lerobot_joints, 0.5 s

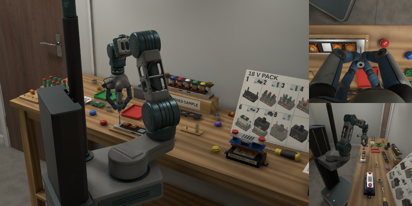R joints -18 -73 20 96 0 64 17, 208 448 117, 0 0 -100, 27 96 0, 12, tips 0 -15 157, 15 0 157, 0 16 157, -15 0 157. Torso joints 588. Base. Camera -407 -1153 875, 41 82 -40, 89 -45 0
{"j1.pos": -18.4, "j2.pos": -72.8, "j3.pos": 20.1, "j4.pos": 96.2, "j5.pos": -0.1, "j6.pos": 63.8, "j7.pos": 17.0, "grip.pos": 7, "thumb_x.pos": 0.0, "thumb_y.pos": -14.8, "thumb_z.pos": 157.2, "index_x.pos": 15.5, "index_y.pos": 0.0, "index_z.pos": 157.4, "middle_x.pos": 0.0, "middle_y.pos": 15.8, "middle_z.pos": 156.8, "ring_x.pos": -14.9, "ring_y.pos": 0.0, "ring_z.pos": 157.4, "t1.pos": 587.5, "forward.pos": 0.0, "left.pos": 0.0, "turn_left.pos": 0.0}

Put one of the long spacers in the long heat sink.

{"j1.pos": -18.1, "j2.pos": -73.1, "j3.pos": 21.3, "j4.pos": 97.2, "j5.pos": -0.1, "j6.pos": 61.5, "j7.pos": 17.0, "grip.pos": 0, "thumb_x.pos": 0.0, "thumb_y.pos": -9.6, "thumb_z.pos": 154.9, "index_x.pos": 6.0, "index_y.pos": 0.0, "index_z.pos": 152.9, "middle_x.pos": 0.0, "middle_y.pos": 7.6, "middle_z.pos": 152.6, "ring_x.pos": -5.5, "ring_y.pos": 0.0, "ring_z.pos": 152.8, "t1.pos": 587.5, "forward.pos": 0.0, "left.pos": 0.0, "turn_left.pos": 0.0}
